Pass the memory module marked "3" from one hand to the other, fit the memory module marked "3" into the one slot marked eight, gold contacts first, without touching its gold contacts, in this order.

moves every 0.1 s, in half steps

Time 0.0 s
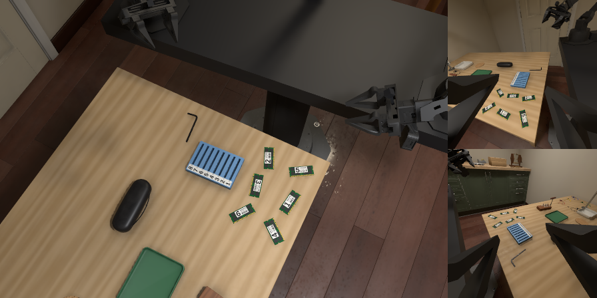C566 R452721420543535417423467445066 L562723369407538502517537591066

R499494498497500499500 L497490499499500503500
L485500495499498496500
L466518489499496485500
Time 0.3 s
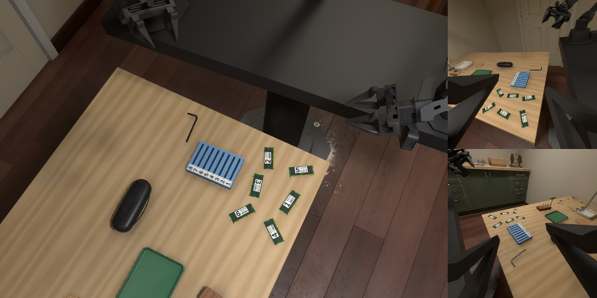C566 R452721420543535417423467446066 L562723369407538502517537591066

L442538484500494472500
L424554480500494461500
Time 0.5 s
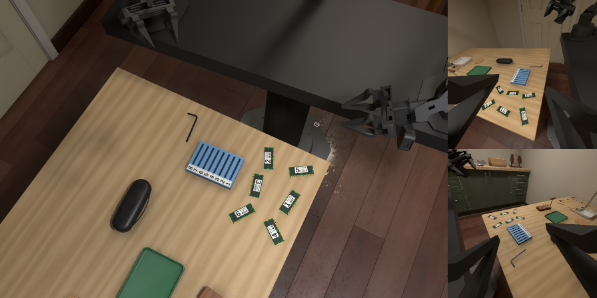C566 R452721420543535417423467446066 L559726368410544501518535592066

L412562478498492456500
L407566476495492453500
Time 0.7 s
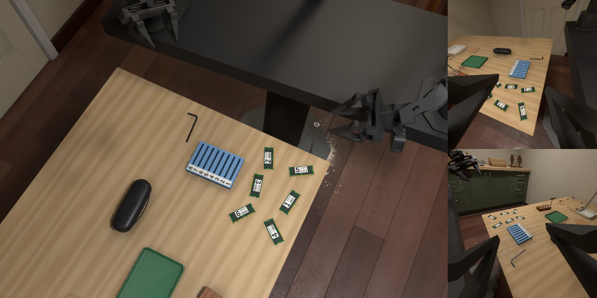C566 R452721420543535417423467446066 L554732366416555499520531593066

L405566476494492455500
L406562478492494456500
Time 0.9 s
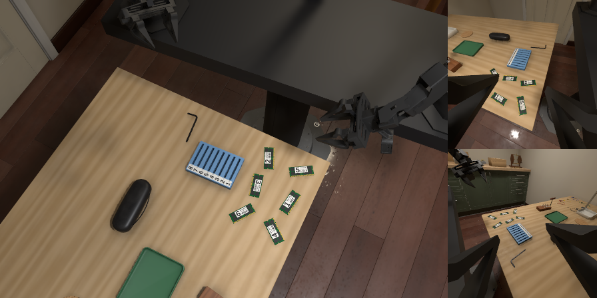C566 R452721420543535417423467446066 L547738365425566497520527594066

L407560480492496458500
L409560479490496457500
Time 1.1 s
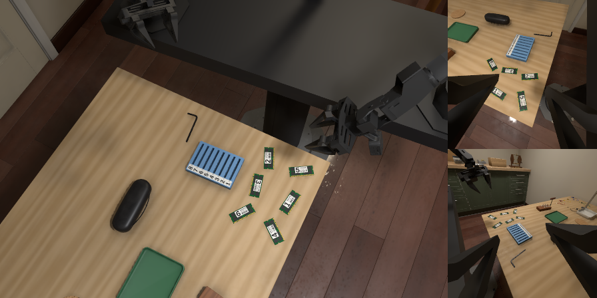C566 R452721420543535417423467446066 L541744363433574496520524595066

L409560479489498455500
L408560478490496452500
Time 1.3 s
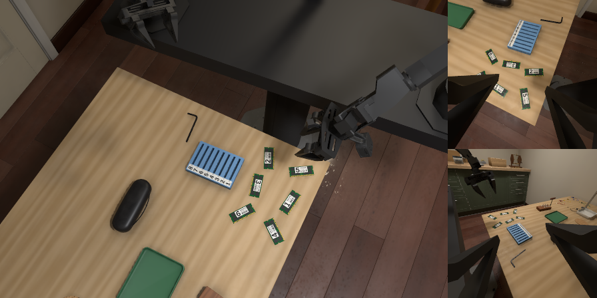C566 R452721420543535417423467446066 L535749362443582494521522595066

L408560478490494452500
L410560477490492452500
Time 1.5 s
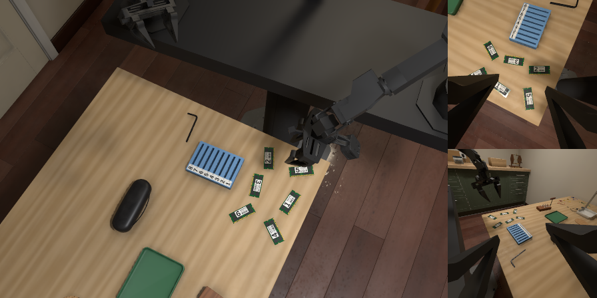C566 R452721420543535417423467446066 L528754360455589492522520595066

L412562478492492452500
L414568477492492452500
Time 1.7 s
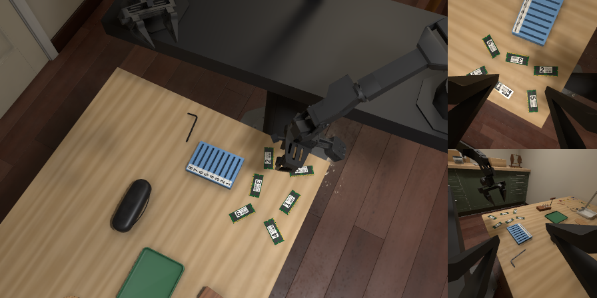C566 R452721420543535417423467446066 L522760358467594490522518596066

L426574475494490455500
L445582474495490464500
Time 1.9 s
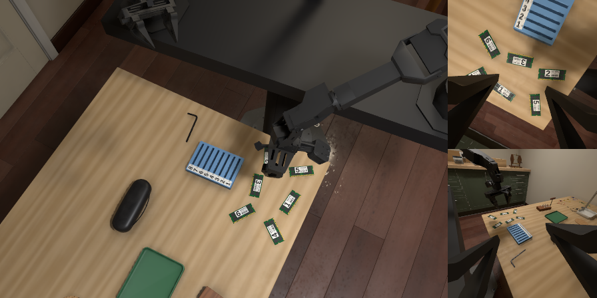C566 R452721420543535417423467446066 L517766356481597488522516596066

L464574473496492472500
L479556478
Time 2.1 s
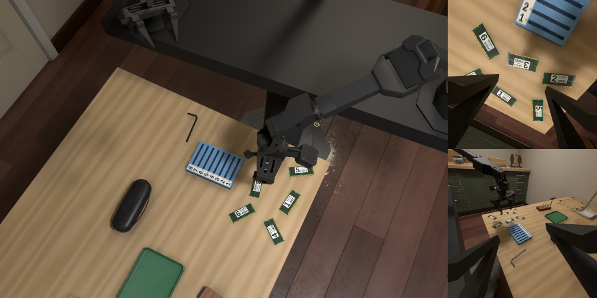C566 R452721420543535417423467446066 L514774354490599487521515597066

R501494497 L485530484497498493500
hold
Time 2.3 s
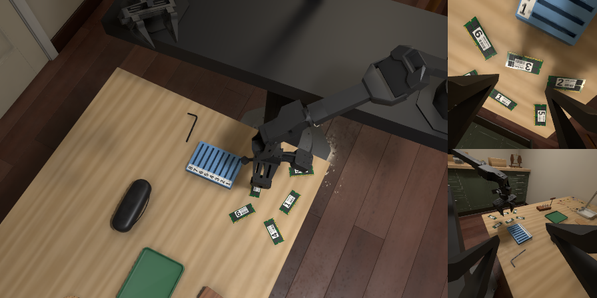C566 R452721420543535417423467446066 L513778353495599487521514597066

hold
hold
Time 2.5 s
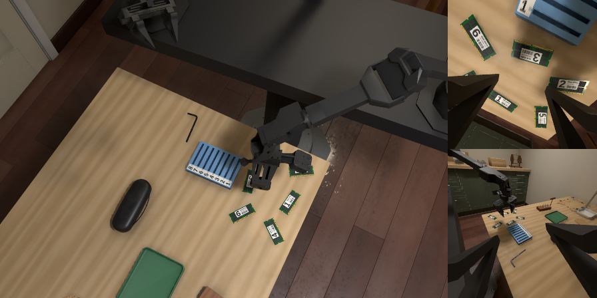C566 R452721420543535417423467446066 L513780353495599486521514597066

hold
hold
L471492509496500506500
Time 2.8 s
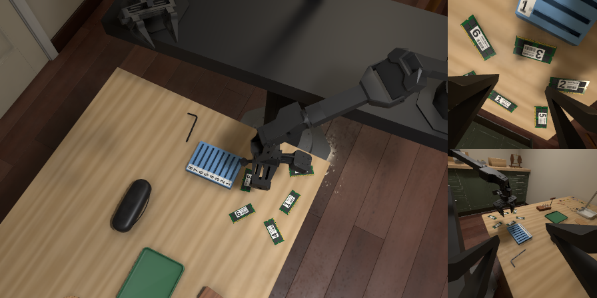C566 R452721420543535417423467446066 L513780353495599486521514597066

L454502520495500508500
L441518531495500510500
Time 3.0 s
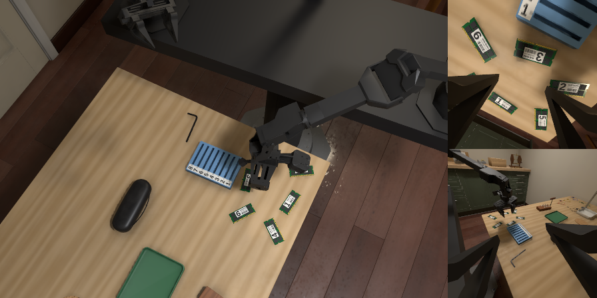C566 R452721420543535417423467446066 L511780354494599485521515597066

L439528532499500509500
L453528518
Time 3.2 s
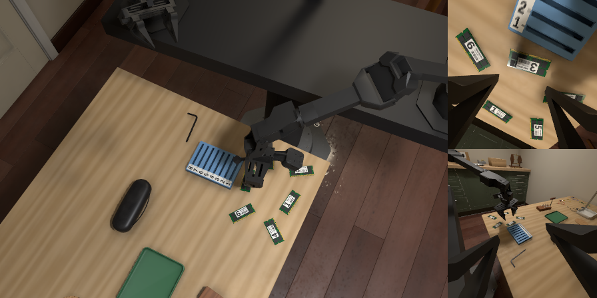C566 R452721420543535417423467446066 L507783356493599485520516597066

L468522501503500503500
L478508493503500503500
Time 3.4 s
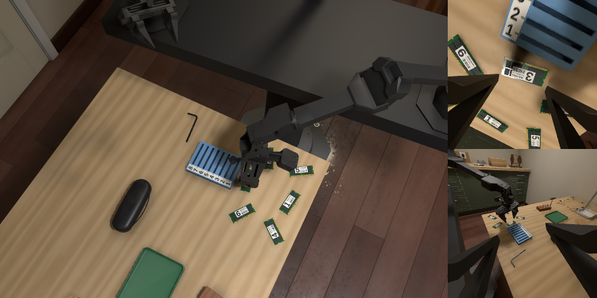C566 R452721420543535417423467446066 L505787357492599485520516597066

hold
L488488490
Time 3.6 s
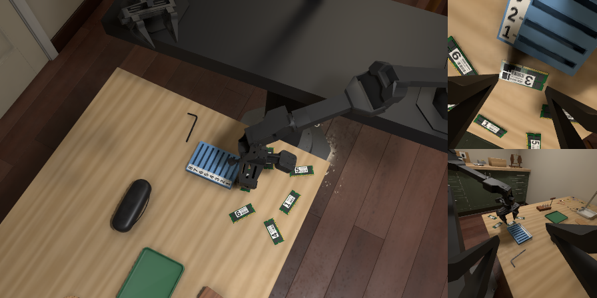C566 R452721420543535417423467446066 L505788357493599487521515597066

hold
hold
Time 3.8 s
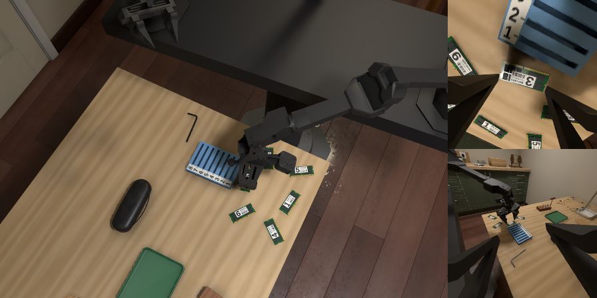C566 R452721420543535417423467446066 L504788357493599487521514597066

hold
hold
L482456503497500510500
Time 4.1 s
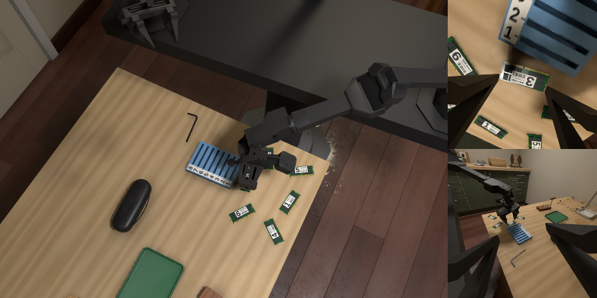C566 R452721420543535417423467446066 L504788357493599487521514597066

L474438510497502514500
L478458510498502511500
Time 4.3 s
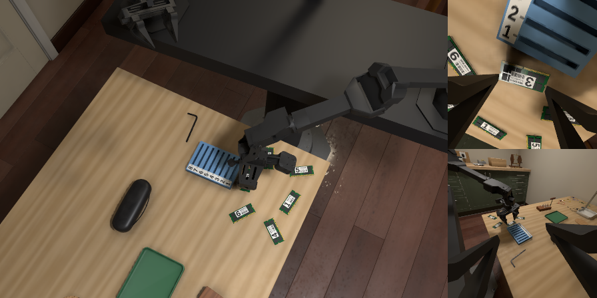C566 R452721420543535417423467446066 L504789357493599487521514597066

L483476506499502509500
L485478499501500508500
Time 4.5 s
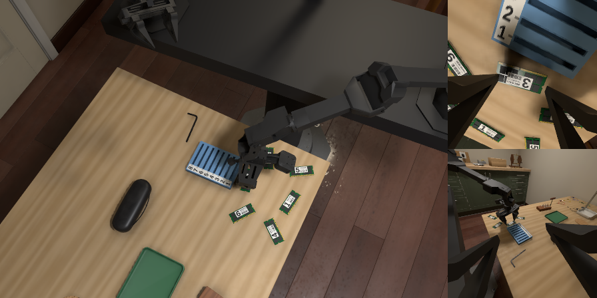C566 R452721420543535417423467446066 L504790358492599487521515597066

L488478496502500506500
hold
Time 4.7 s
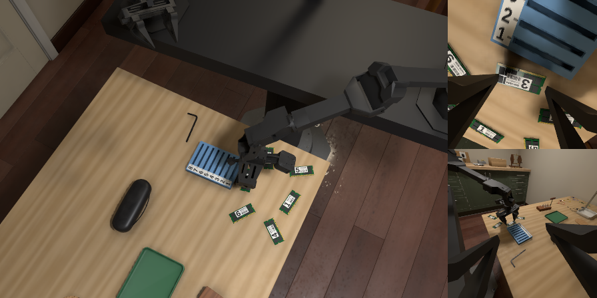C566 R452721420543535417423467446066 L504790358492599488521514597066

hold
hold
L490480495
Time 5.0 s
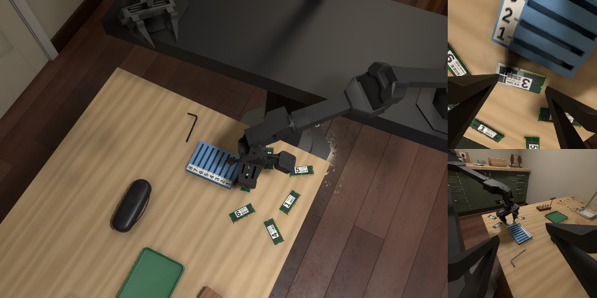C566 R452721420543535417423467446066 L504789358492599488521513597066

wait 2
L489484494
L491488493499498503500
hold
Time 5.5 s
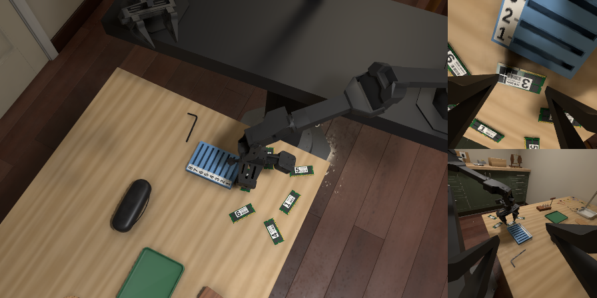C566 R452721420543535417423467446066 L504790358492599488521513597066

L490490491
L489486489500500504500
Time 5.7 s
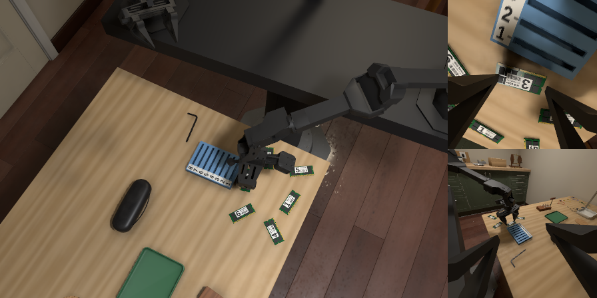C566 R452721420543535417423467446066 L504790358492599488521513597066

L491484486501500504500
L491482486
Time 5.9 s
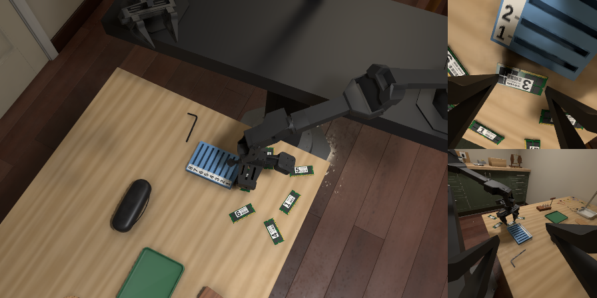C566 R452721420543535417423467446066 L504790358492599488521513597066

L489484487
L489486489503500503500
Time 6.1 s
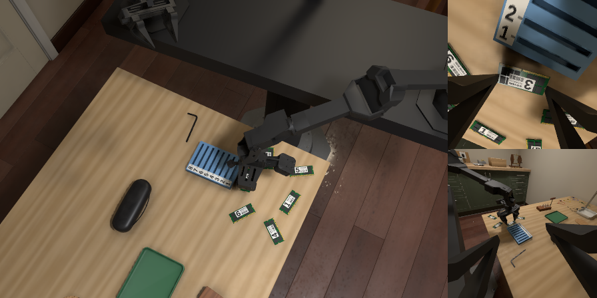C566 R452721420543535417423467446066 L504790357493599489521512597066

L490486491505500502500
L490488491505500502500
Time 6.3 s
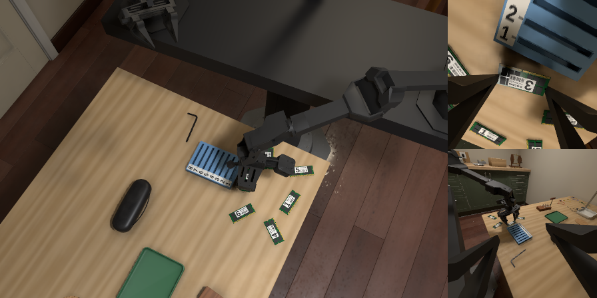C566 R452721420543535417423467446066 L504791357493599490521511597066

L490486491505500502500
hold
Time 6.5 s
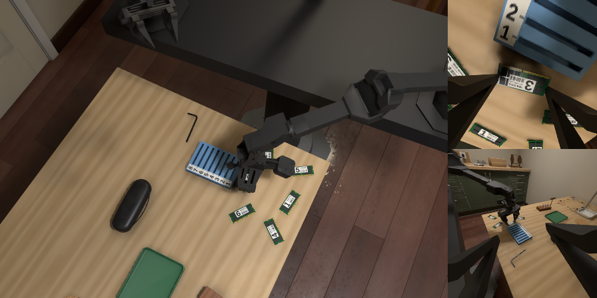C566 R452721420543535417423467446066 L504791356493599492521509597066

L489484494503500503495
hold
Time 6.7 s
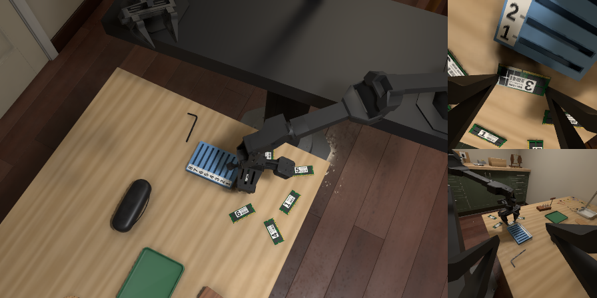C566 R452721420543535417423467446066 L504791356493600493522508597062

hold
hold
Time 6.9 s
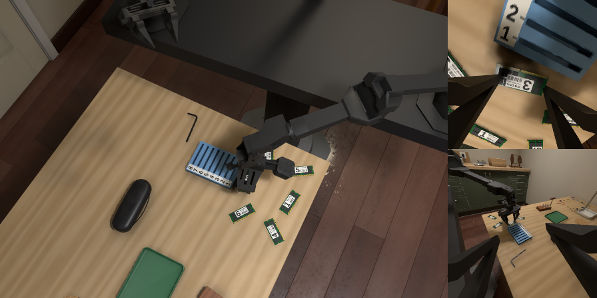C566 R452721420543535417423467446066 L504791356494600494522508597061

hold
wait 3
L491482493498500505505
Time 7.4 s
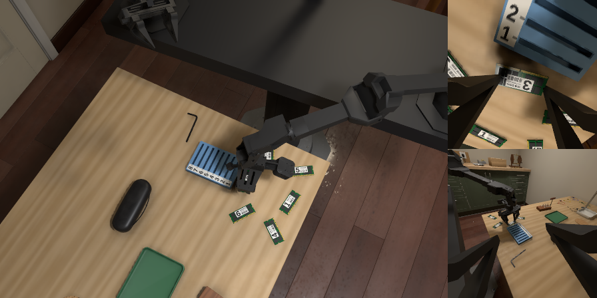C566 R452721420543535417423467446066 L504791356494600494522508597061

L489482494
L491480493
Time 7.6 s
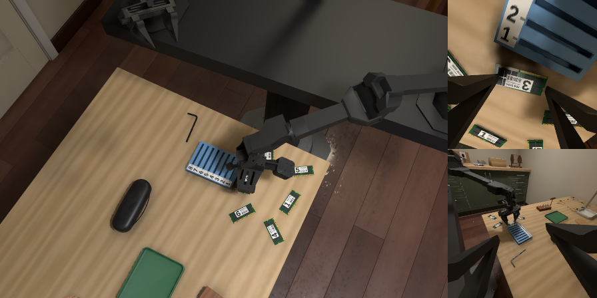C566 R452721420543535417423467446066 L503791356493600493522508597066

L492482490500498504500
L493480488
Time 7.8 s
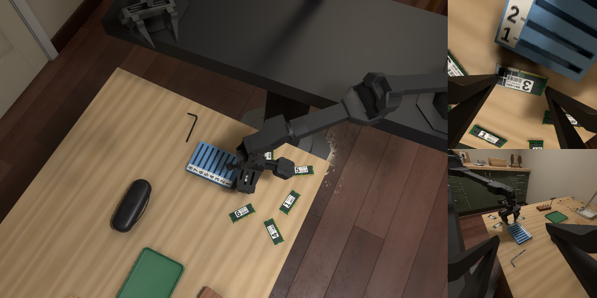C566 R452721420543535417423467446066 L503791356493600493521508597066

hold
L493480488
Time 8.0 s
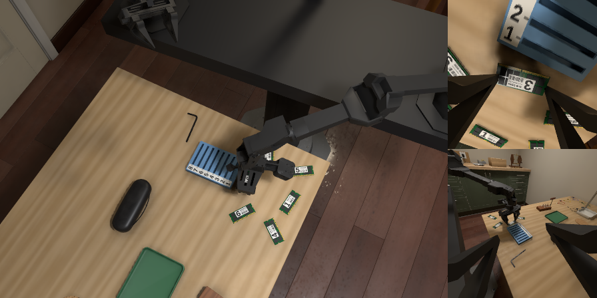C566 R452721420544535417423467446066 L504791355493600494521508597066

hold
hold
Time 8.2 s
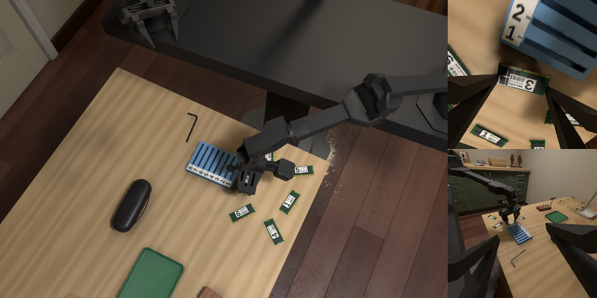C566 R452721420544535417423467446066 L504791355493600494521508598066

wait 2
L493486494
L494490496499500503500
hold
L496490495
L494488496499500503495
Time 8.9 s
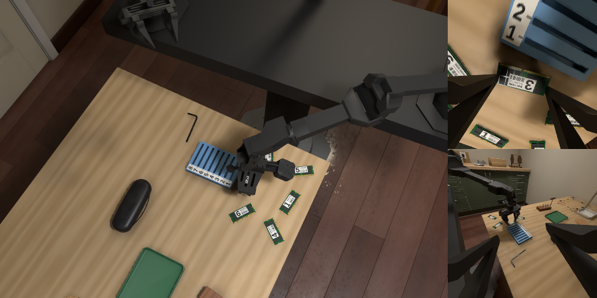C566 R452721420544535417423467446066 L504791355493600494521508598066

hold
hold
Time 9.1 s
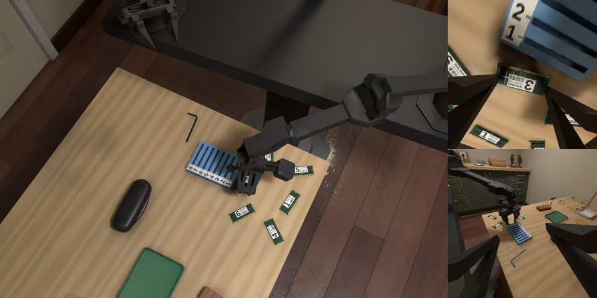C566 R452721420544535417423467446066 L504791355493600494521508598064

hold
L495488493499500503496
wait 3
R504500488504502494500 L486440492497504514500
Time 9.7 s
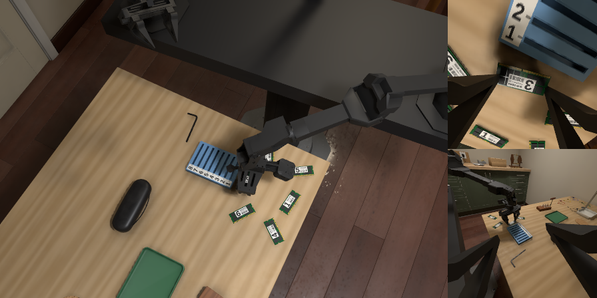C566 R452721420544535417423467446066 L504791355493600494521508598064

R507504478508504486500 L476394492497510525500
R511512466516504479500 L464356505497518537500
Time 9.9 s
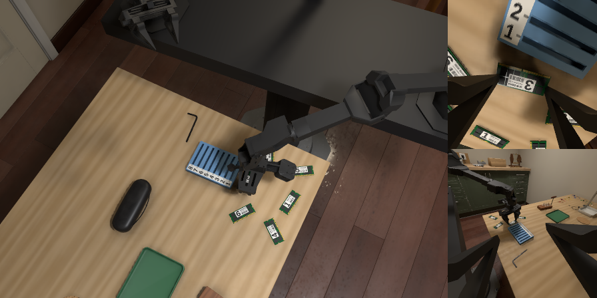C566 R453722419544536418421471445066 L504790355491599494524508597064

R512516459520506473500 L447324518497522548500
R517520455521506471500 L436330533497524553500
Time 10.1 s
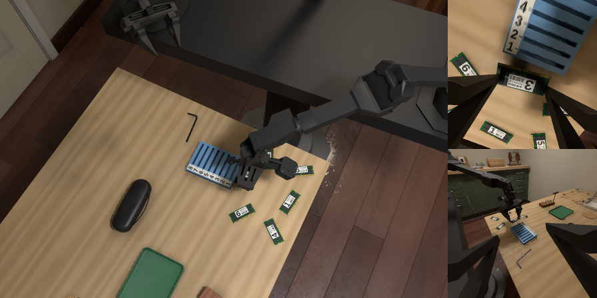C566 R454724417545537419419480445066 L501781357480598495528511595064

R520520456522506468500 L434354545496526551500
R520520456522506468500 L433374556496526551500
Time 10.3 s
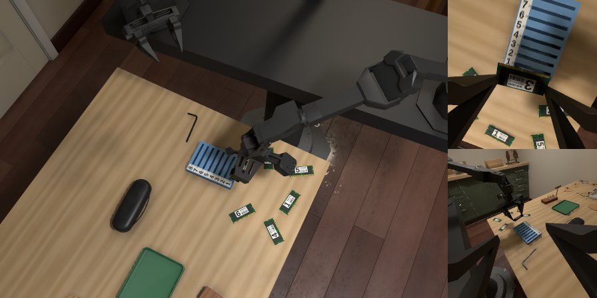C566 R455726414547539421417490446066 L497775360470595496534514593064

R520520456522506468500 L433380560496526551500
R520522456523506470500 L433378560494524552500
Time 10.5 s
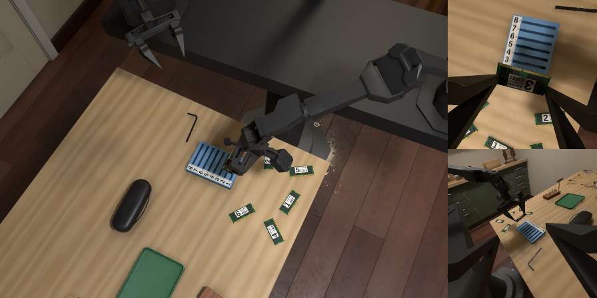C566 R457728411549540423415500447066 L493771364460592498538519590064

R518522457523506470500 L432378558492524552500
R518522457525508469500 L434376557492524552500
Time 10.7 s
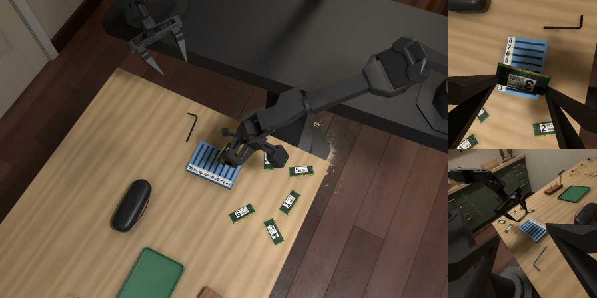C566 R458731408550542424415510449066 L489767368451587499542524587064

R518520457525508469500 L435376555492522552500
R518520459525508471500 L441380548491520550500
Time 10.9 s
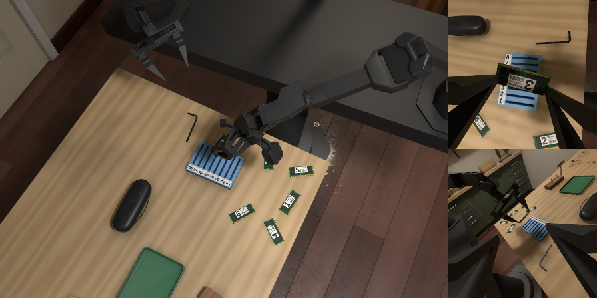C566 R459733405552544426415521452066 L485763372442581501545530584064

R520520458523508472500 L447386542487522546500
R520520458523508472500 L460400530469540536500
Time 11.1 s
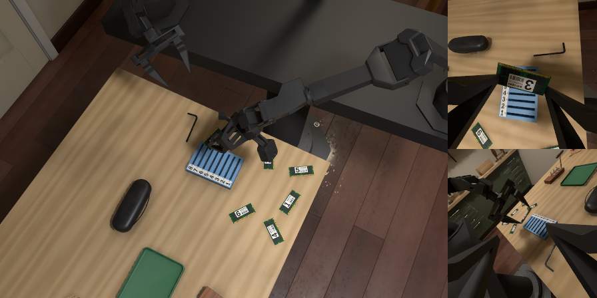C566 R460735403553545428415530456066 L481760375435576503547537580064

R520520456523508472500 L473412519444564528500
R519520454524508474500 L484420508425580522500
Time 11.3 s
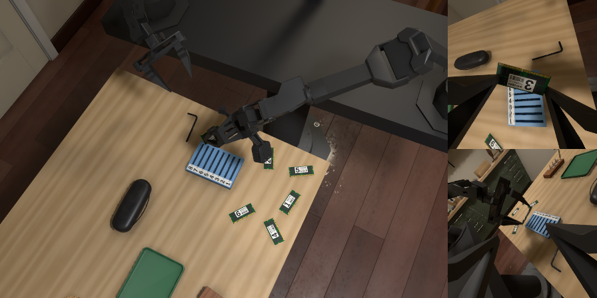C566 R462737400555546430417539461066 L480759377433574504559550564064

R519522454524508474500 L488424502415588520500
R520522456524508474500 L490424502413590518500
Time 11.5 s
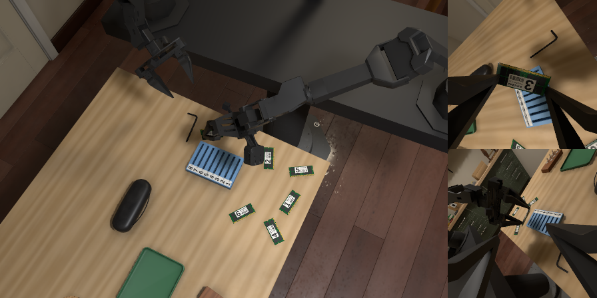C566 R463739397556548432419547466066 L480759377432574504570563534064

R521522455524508474462 L490426502413592518500
R520522456527508475500 L490426502412592517500
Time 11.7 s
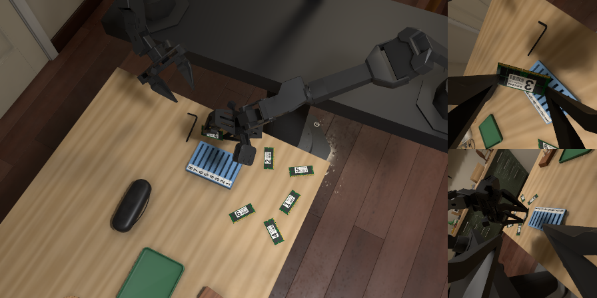C566 R464742394557549434421555472042 L480759377432574504574568499064

R520522456527508475500 L491426499412592517500
R520522456526510477500 L490426497410592517500
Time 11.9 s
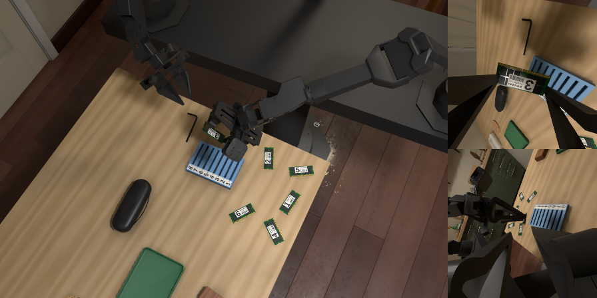C566 R465744391559550437425562479028 L480759377433574505568564465064

R523524455526510477500 L489424498411592519500
R531528452526510477500 L488424496411592519500
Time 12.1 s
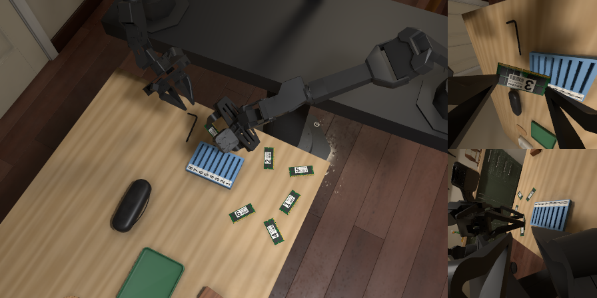C566 R467746388560551439428568486028 L481759377433574505554553434064

R538534447526512477500 L488424496411592519500
R544534447524510480500 L488424496410592517500
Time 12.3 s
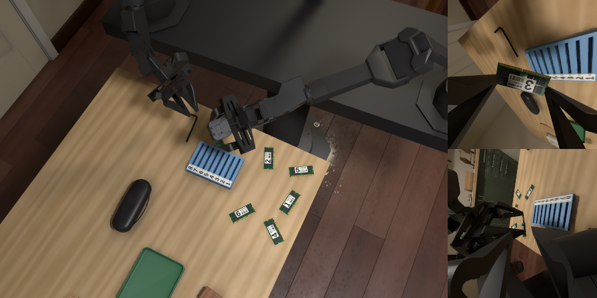C566 R470749385561552441432573494028 L481759378433575505533535412064

R545532451521510483500 L488424496413588518500
R539524462515508488500 L486424497432566524500
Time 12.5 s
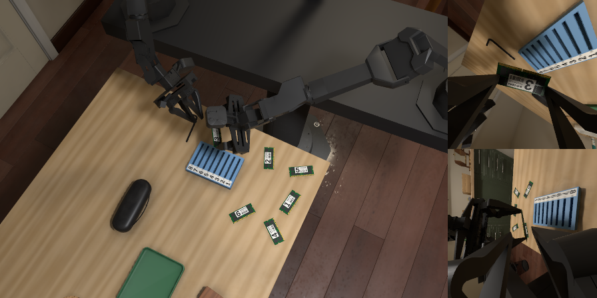C566 R473752382562553443435576501028 L481759377434575505509514401064

R528514472510504492500 L484422498456542530500
R516504481 L484424498477518528500
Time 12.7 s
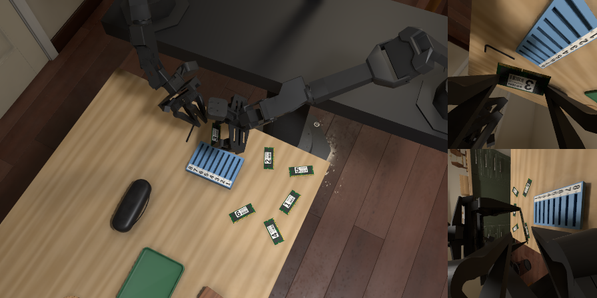C566 R475754380563554444437577504028 L480759377431572505496503400064

L488426496490506523500
hold
